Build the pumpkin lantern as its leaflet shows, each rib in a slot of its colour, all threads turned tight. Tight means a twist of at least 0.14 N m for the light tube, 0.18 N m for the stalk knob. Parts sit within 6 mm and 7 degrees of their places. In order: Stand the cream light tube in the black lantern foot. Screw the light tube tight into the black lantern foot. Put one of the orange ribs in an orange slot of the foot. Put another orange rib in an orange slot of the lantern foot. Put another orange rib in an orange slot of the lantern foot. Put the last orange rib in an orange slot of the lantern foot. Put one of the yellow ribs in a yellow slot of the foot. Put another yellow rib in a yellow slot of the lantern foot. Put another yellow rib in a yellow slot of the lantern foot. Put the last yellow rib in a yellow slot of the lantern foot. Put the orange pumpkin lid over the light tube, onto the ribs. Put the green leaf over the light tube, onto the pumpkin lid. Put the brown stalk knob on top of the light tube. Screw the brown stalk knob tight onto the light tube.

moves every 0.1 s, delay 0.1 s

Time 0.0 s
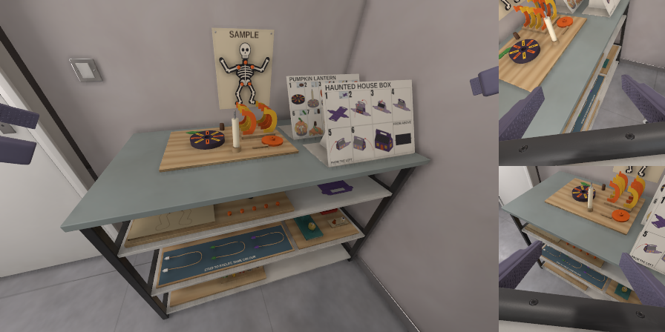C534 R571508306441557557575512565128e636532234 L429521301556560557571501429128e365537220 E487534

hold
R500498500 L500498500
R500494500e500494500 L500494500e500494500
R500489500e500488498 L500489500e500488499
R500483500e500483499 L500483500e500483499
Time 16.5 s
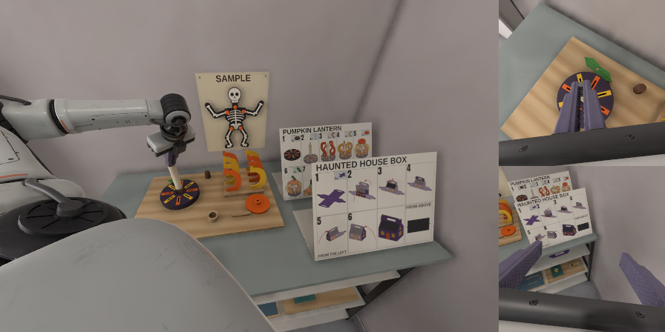C535 R604506205520557580594512468128e574530112 L426588377458584536564499577006e392525311 E547536

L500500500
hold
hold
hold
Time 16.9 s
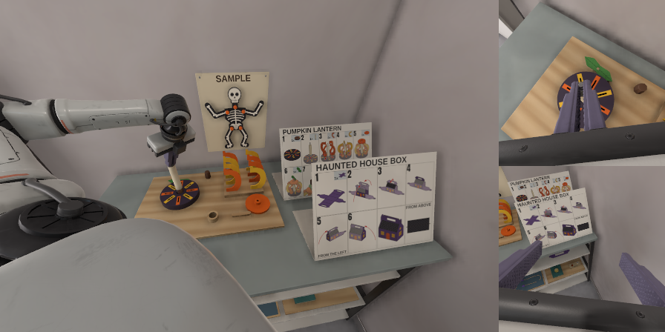C535 R604506205520557580594512468128e574530112 L426588377459584535564499577006e392525311 E547536

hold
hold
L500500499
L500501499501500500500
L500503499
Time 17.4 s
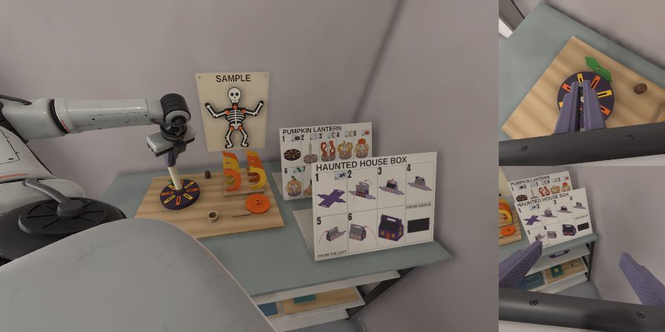C535 R604506205520557580594512468128e574530112 L426588377459584535564499577006e392525311 E547536

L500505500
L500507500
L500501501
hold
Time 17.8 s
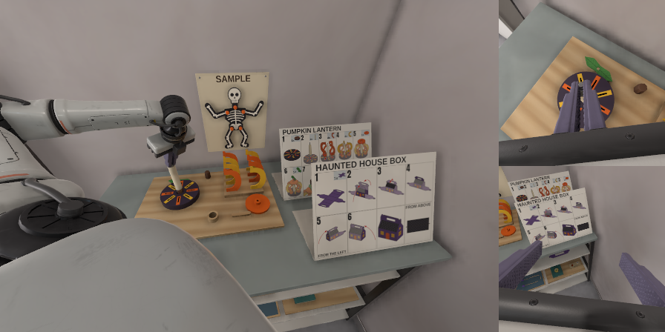C535 R604507205520557580594512468128e574530112 L426588377458583536564498577006e392525311 E547536

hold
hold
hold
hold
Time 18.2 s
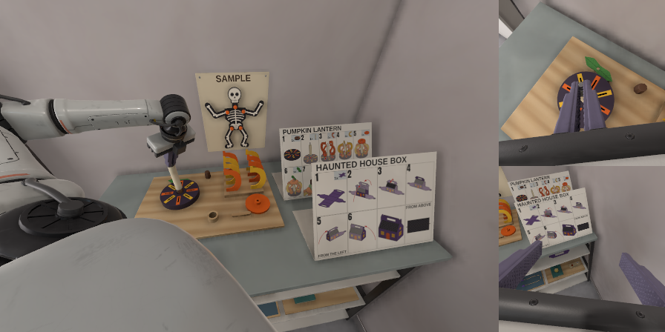C535 R604507205520557580594512468128e574530112 L426588377458583536564498577006e392525311 E547536

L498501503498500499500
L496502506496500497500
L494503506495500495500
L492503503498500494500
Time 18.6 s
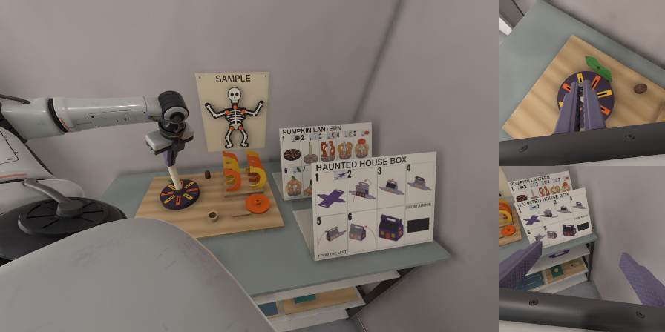C535 R604507205520557580594512468128e574530112 L425588378462587532564500577006e391525311 E547536

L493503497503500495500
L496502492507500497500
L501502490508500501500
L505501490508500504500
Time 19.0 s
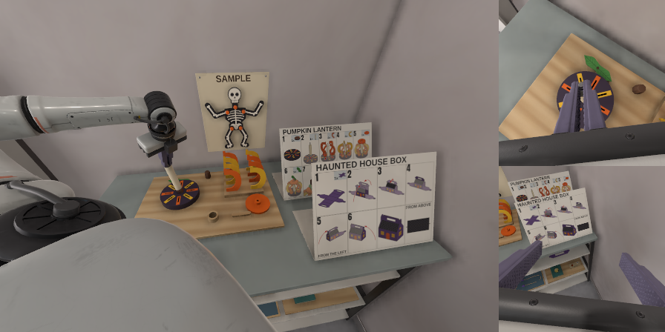C535 R604506205520557580594512468128e574530112 L423589376465585539564491577006e388521303 E547536

L509500492506500506500
L511499496503499508500
L511500501499499508500
L510501505496500508500
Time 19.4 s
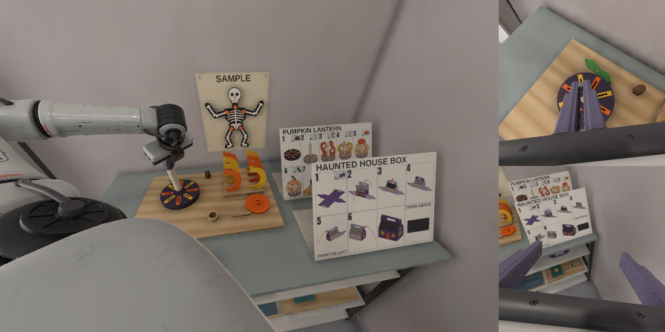C535 R604506205520557580594512468128e574530112 L427589374456579543564494577006e391524310 E547536

L508500508494500506500
L505499510492500503500
L500500511491500499500
L496500511492500495500
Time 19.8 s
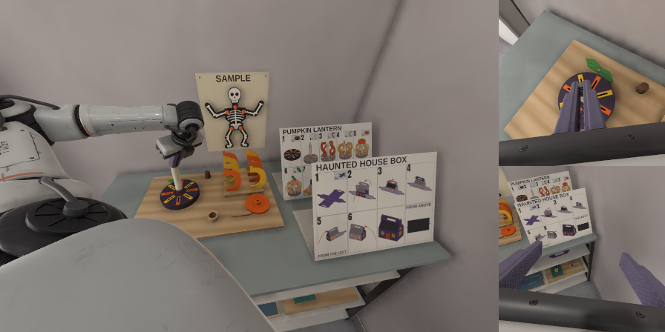C535 R604506205520557580594512468128e574530112 L429589377451581533564507577006e396529318 E547536

L492500508495500493500
L490499504498500492500
L491499498503500493500
L494499493507500495500
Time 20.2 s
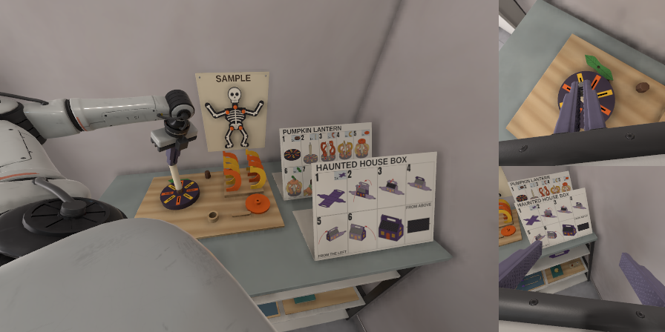C535 R604506205520557580594512468128e574530112 L425589379460587530564503577006e393525313 E547536

L500500492507500500500
L505500494505499504500
L504500497
hold
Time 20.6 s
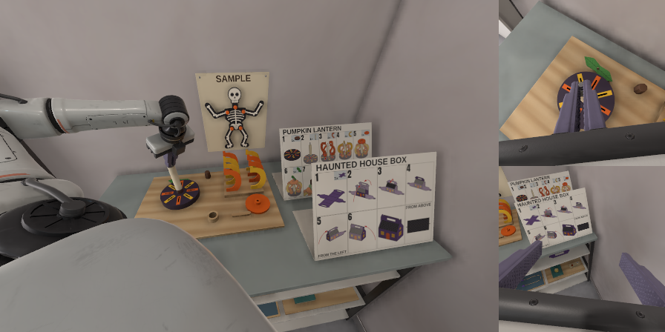C535 R604507205520557580594512468128e574530112 L426589376458583536564498577006e392524311 E547536

hold
L500500500
hold
L501502500
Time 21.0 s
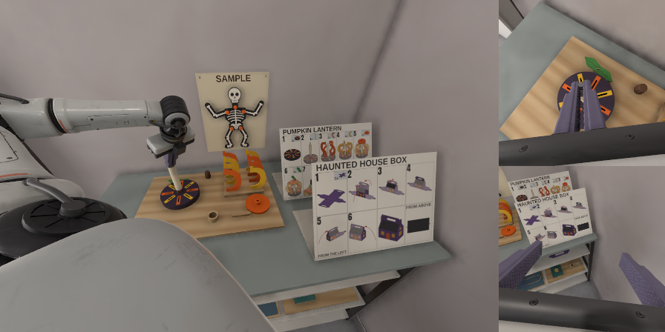C535 R604506205520557580594512468128e574530112 L426589377459583536564498577006e392524311 E547536

L500504500
L500506500
L500504500
hold
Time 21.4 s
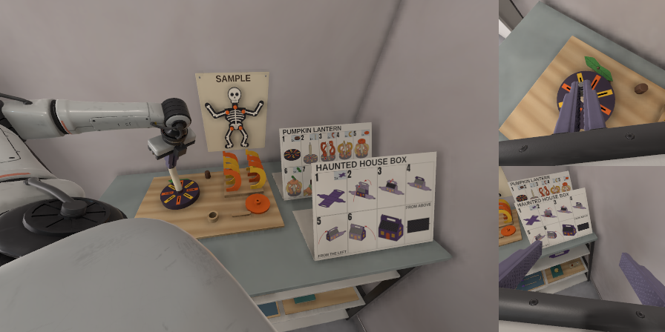C535 R604507205520557580594512468128e574530112 L426590377458583536564499577006e392524311 E547536

hold
hold
L500500500500500500500
hold
hold
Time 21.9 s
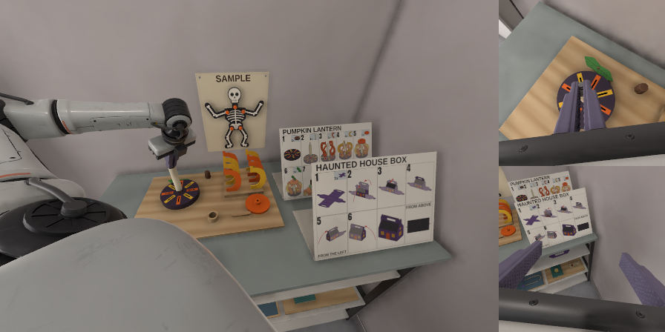C535 R604506205520557580594512468128e574530112 L426590377458583536564499577006e392524311 E547536

hold
hold
L499500500500500500536
hold
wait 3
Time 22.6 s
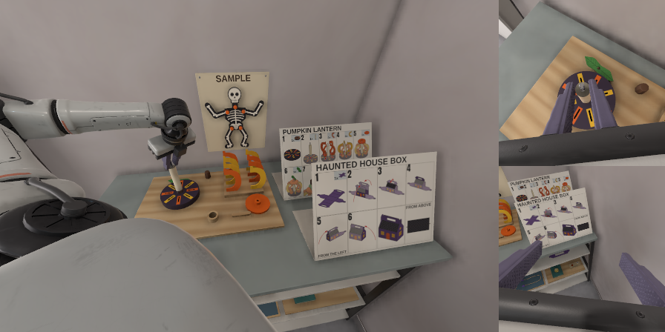C535 R604506205520557580594512468128e574530112 L426590377458583536564499577034e392524311 E547536

hold
L501503500498500497500
L500508500493500492500
L499511500490500488500
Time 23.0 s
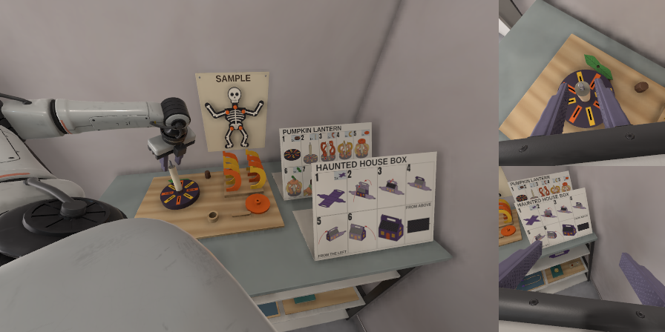C535 R604507205520557580594512468128e574530112 L426591377462587532564499577042e391524310 E547536

L500513500490500487500
L501513500490500488500
L501512500489500488500
L501512500489500487500
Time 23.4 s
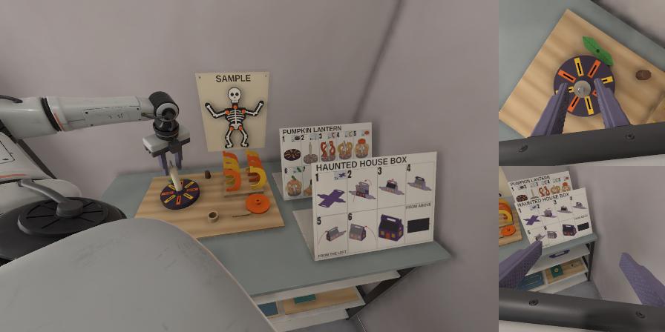C535 R604506205520557580594512468128e574530112 L426597377480596517564500577042e390524309 E547536

L501512500490500487500
L501512500491500488500
L501513500491500490500
L500511500494500493500
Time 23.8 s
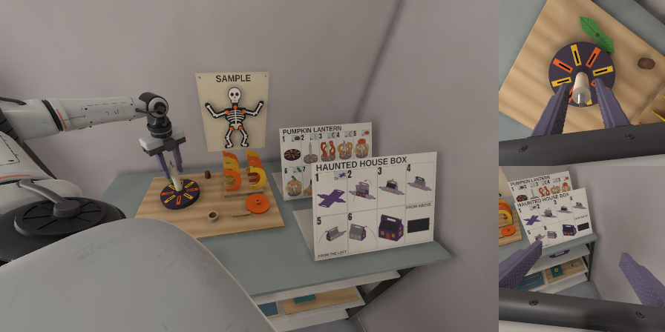C535 R604506205520557580594512468128e574530112 L427602377496600504563499577042e391526310 E547536

L500506500
hold
L500499500500500500500
L500500500500500500460
